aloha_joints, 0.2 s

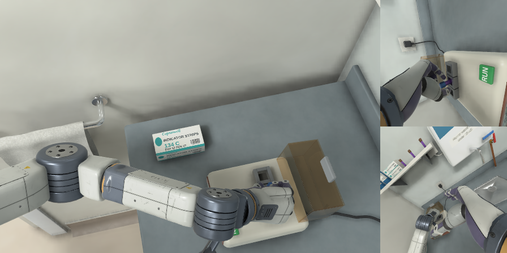R joints 48 15 -42 135 11 -90 119, 503 28 354, 43 85 -30, 88 -47 -4, 96, tips 15 -12 123, 21 106 124, 4 106 125, -13 107 122, -28 104 102. L joints 51 28 -45 83 14 -74 -16, 714 271 99, 29 66 -69, -83 54 17, 14, tips 15 -26 124, 16 -68 125, 7 -44 68, -10 -41 62, -22 -40 56. Torso joints 771. Camera 520 29 914, 7 47 -88, 98 -22 -4
[0.882, 0.495, -0.784, 1.454, 0.240, -1.284, -0.284, 0.15, 0.015, -0.026, 0.124, 0.016, -0.068, 0.125, 0.007, -0.044, 0.068, -0.010, -0.041, 0.062, -0.022, -0.040, 0.056, 0.837, 0.269, -0.728, 2.363, 0.190, -1.577, 2.072, 1.00, 0.015, -0.012, 0.123, 0.021, 0.106, 0.124, 0.004, 0.106, 0.125, -0.013, 0.107, 0.122, -0.028, 0.104, 0.102, 0.771]

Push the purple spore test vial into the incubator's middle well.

[0.883, 0.495, -0.784, 1.454, 0.240, -1.284, -0.284, 0.18, 0.015, -0.023, 0.124, 0.015, -0.071, 0.125, 0.007, -0.044, 0.070, -0.010, -0.040, 0.065, -0.022, -0.039, 0.059, 0.837, 0.269, -0.728, 2.363, 0.190, -1.577, 2.072, 1.00, 0.015, -0.012, 0.123, 0.021, 0.106, 0.124, 0.004, 0.106, 0.125, -0.013, 0.107, 0.122, -0.028, 0.104, 0.102, 0.771]
